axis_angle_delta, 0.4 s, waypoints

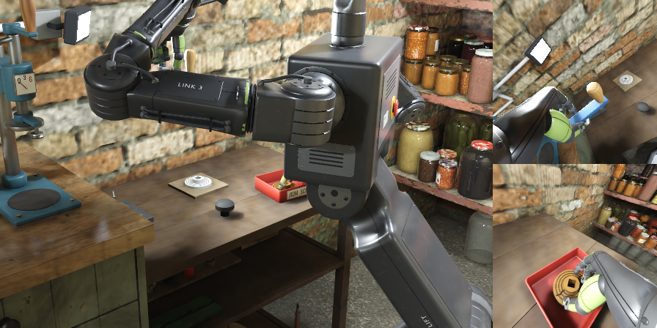R 265 -437 27, 43 -6 -90, -13 -99 0, 33, tips 14 14 124, 15 79 125, 6 44 74, -10 40 66, -22 39 60. L 415 -15 431, 0 -2 -100, -89 45 -1, 6, tips 19 -32 124, 15 -62 125, 7 -45 63, -10 -43 56, -22 -42 51. Base. Camera -222 1167 750, 33 -87 -37, -93 -36 1

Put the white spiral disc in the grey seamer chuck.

right position: 0.1 0.1 2.5; gripper: 3.3; thumb: 0.0 0.0 0.0; index: 0.0 0.1 0.0; middle: 0.0 0.0 -0.1; ring: 0.0 0.0 0.0; little: 0.0 0.0 0.0
left position: 0.0 0.0 0.0; rotation: 0.99 0.08 -0.06 0.6; gripper: 0.0; thumb: 0.1 -3.7 -1.9; index: 0.9 4.3 -2.6; middle: 0.0 0.0 0.0; ring: 0.0 0.0 0.0; little: 0.1 0.1 0.1
base: 0.0 0.0 0.0
